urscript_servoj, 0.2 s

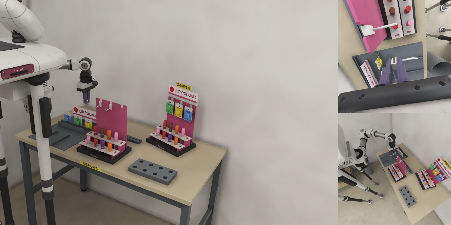R joints -70 102 76 126 73 94 31, 611 30 268, 2 1 -100, -100 0 -2, 11. Torso joints 675. Base. Camera -721 -1113 948, 84 38 -39, 44 -89 8
servoj([-1.2195, 1.7734, 1.3190, 2.2073, 1.2770, 1.6430, 0.5423])
rq_move(229)
set_torso([0.675])
set_base([0.000, 0.000, 0.0000])

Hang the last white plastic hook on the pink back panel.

servoj([-1.0832, 1.8398, 1.2680, 2.1876, 1.1962, 1.6420, 0.4107])
rq_move(254)
